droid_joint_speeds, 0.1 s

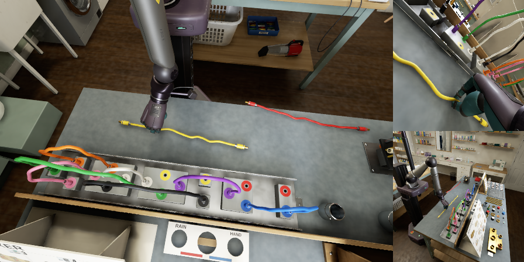R joints -9 53 4 121 -139 36 151, 477 36 876, -2 -20 -98, 99 -10 0, 0, tips 16 36 125, 17 54 126, 6 45 63, -10 43 56, -22 42 51. Torso joints 803. Base. Camera 751 219 1506, -41 -5 -91, -13 99 1

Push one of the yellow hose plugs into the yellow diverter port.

[0.00, 0.00, 0.00, 0.00, 0.00, 0.00, 0.00, 1.00, 0.000, 0.000, 0.000, 0.000, 0.000, 0.000, 0.000, 0.000, 0.000, 0.000, 0.000, 0.000, 0.000, 0.000, 0.000, 0.000, 0.000, 0.000, 0.00]
